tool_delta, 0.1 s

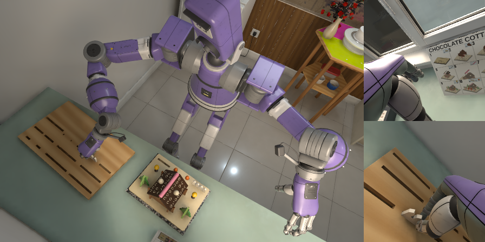R -259 1014 470, -19 97 15, -63 0 -77, 0, tips 15 37 124, 16 54 125, 6 43 73, -10 40 65. L 385 661 176, 0 100 0, -3 0 100, 96, tips 15 12 123, 21 -106 124, 4 -106 125, -13 -107 122. Base. Camera 1057, 12 82 56, 99 -14 0

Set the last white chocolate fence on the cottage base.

R500500500t501507498i501494498m500500498r500500498
